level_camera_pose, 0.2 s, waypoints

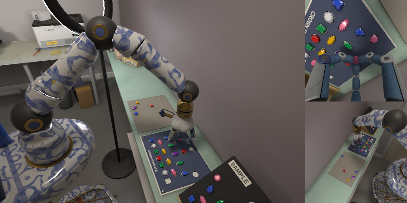R 122 592 509, -1 100 0, 84 1 54, 15, tips 0 -15 132, 13 8 132, -13 7 132. Base. Camera 1467, 1 60 80, 100 -1 0
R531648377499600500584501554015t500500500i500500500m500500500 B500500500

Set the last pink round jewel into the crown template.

R535648364500600500584501555000t500502499i497498497m503498498
